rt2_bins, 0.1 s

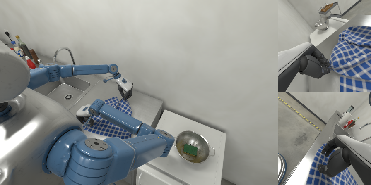R 403 163 146, 1 1 -100, 0 100 1, 46, tips 21 33 176, 33 100 178, 9 100 178, -14 58 94, -30 56 85. L 767 48 141, -1 -1 -100, 4 100 -1, 0, tips 22 -51 178, 36 -69 178, 12 -71 179, -14 -61 79, -31 -59 72. Camera -10 -437 1149, 63 29 -72, 45 -89 3

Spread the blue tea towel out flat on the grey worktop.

0 130 117 133 128 128 128 169 128 128 128 128 128 128 128 128 128 128 128 128 128 128 128 128 128 128 128 128 128 255 128 128 128 128 128 128 128 128 128 128 128 128 128 128 128
